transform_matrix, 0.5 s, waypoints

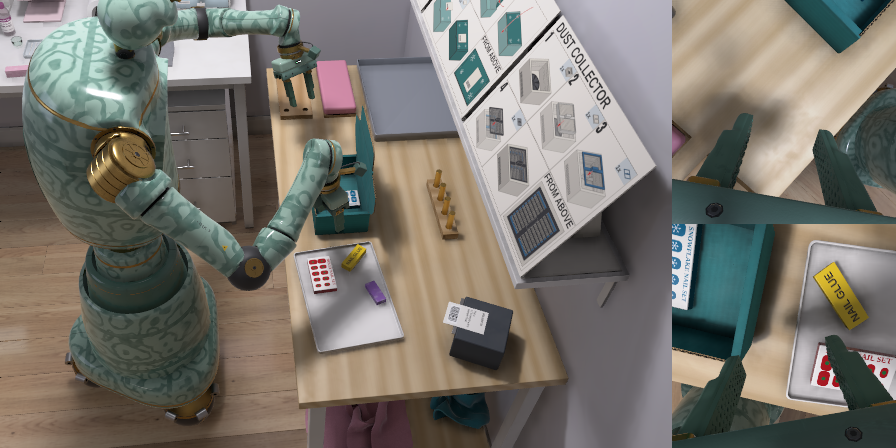R 515 -143 113, 13 6 -99, 44 -90 0, 65. L 488 261 153, 19 -33 -92, -86 -50 0, 50. Base. Camera 323 -1259 1348, 12 66 -74, 99 -13 4
right matrix: 0.888 0.442 0.130 0.515 0.437 -0.897 0.063 -0.143 0.145 0.001 -0.989 0.113; gripper: 0.065
left matrix: 0.465 -0.865 0.190 0.488 -0.799 -0.502 -0.330 0.261 0.381 0.001 -0.925 0.153; gripper: 0.050
base: 0.000 0.000 0.000

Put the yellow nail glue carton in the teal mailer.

right matrix: 0.684 0.723 0.098 0.561 0.716 -0.691 0.097 -0.172 0.138 0.003 -0.990 0.098; gripper: 0.056
left matrix: 0.465 -0.865 0.190 0.488 -0.800 -0.502 -0.329 0.261 0.380 0.001 -0.925 0.153
